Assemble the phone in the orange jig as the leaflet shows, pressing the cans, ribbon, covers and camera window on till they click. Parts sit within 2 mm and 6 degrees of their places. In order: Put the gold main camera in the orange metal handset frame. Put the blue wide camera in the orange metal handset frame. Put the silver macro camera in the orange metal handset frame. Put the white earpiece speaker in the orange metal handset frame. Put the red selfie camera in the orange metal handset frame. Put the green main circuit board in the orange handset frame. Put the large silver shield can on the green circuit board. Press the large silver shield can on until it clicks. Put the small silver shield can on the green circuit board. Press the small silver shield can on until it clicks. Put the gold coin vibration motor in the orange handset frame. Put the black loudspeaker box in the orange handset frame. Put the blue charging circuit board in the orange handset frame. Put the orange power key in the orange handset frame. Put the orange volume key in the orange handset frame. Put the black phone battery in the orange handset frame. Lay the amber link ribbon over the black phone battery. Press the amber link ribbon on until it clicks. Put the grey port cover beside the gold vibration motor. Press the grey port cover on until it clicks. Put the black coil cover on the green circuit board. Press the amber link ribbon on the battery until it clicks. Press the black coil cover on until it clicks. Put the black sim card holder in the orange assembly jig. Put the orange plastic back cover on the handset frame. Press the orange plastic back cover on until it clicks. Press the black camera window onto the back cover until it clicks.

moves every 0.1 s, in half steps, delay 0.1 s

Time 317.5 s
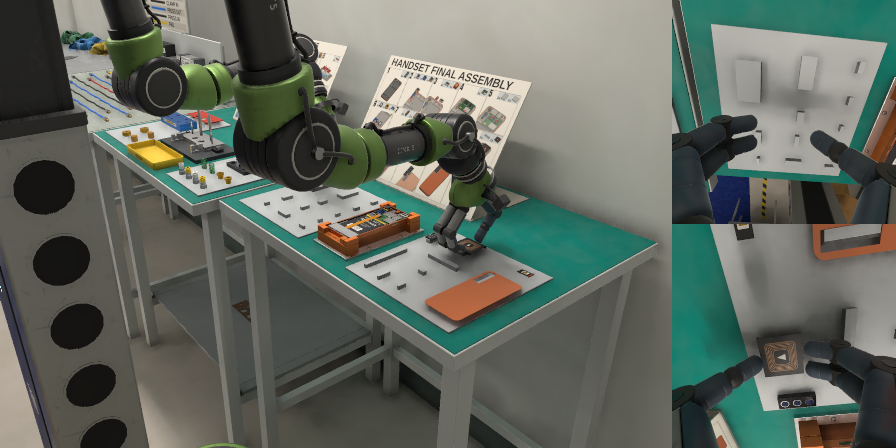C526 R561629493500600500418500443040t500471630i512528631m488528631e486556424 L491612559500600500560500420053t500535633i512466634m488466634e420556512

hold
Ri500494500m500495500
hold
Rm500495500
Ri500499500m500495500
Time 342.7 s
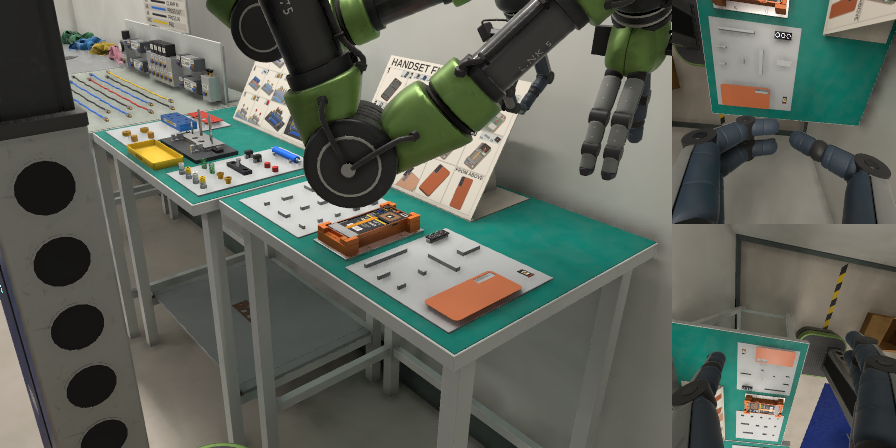C526 R584556414500600500438500421126t500425645i512574646m488574646e506554409 L574562479502600501579498561010t500514629i512487631m488487631e477529486

R497560500e497554500 L497560500e501552499
R497564500e494556500 L497564500e500554500
R497560500e497554500 L497560500e500552500
R497554500e500552500 L497554500e501552499
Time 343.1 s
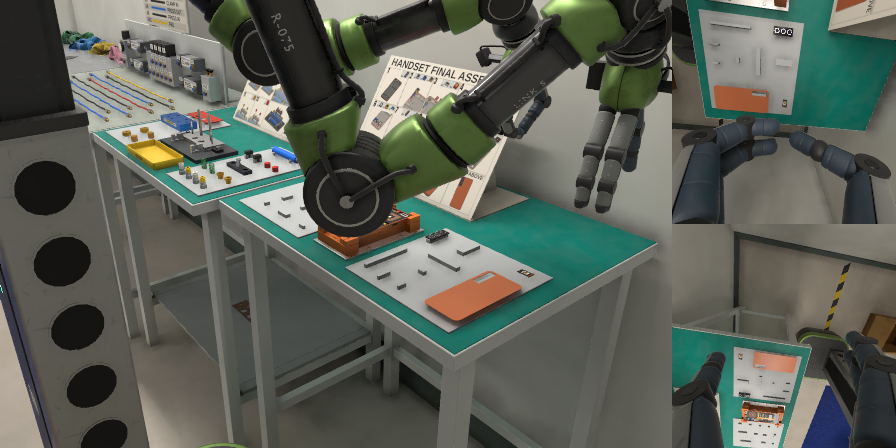C526 R584567414500600500438500421126t500425645i512574646m488574646e505563409 L574573479501600501579498561010t500514629i512487631m488487631e477538486

R497552500e501552499 L497552500e501550499
R496550502e503552500 L496550502e503550500
R496550502e503552500 L496550502e503550500
R496548502e503552500 L496548502e503550500
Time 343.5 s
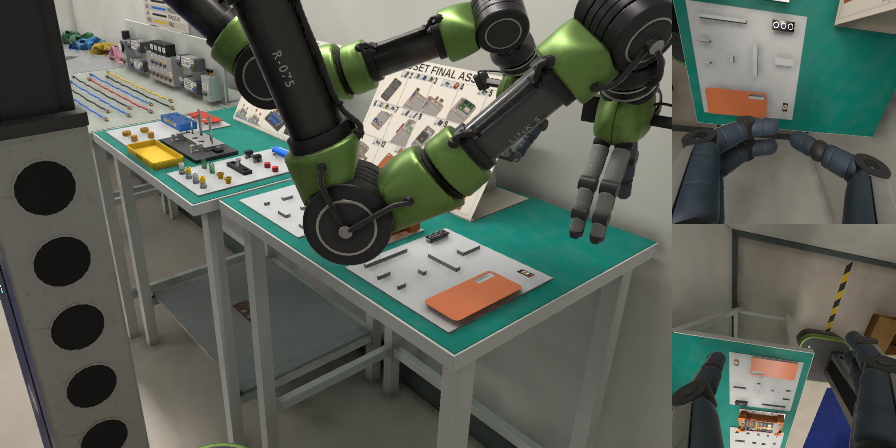C526 R584576414500600500438500421126t500425645i512574646m488574646e505572409 L574582479502600501579498561010t500514629i512487631m488487631e477547486

R497550500e503552500 L497552500e503550500
R497550500e503552500 L497550500e503550500
R497552500e503552500 L497552500e503550500
R497552500e501552499 L497550500e503550500
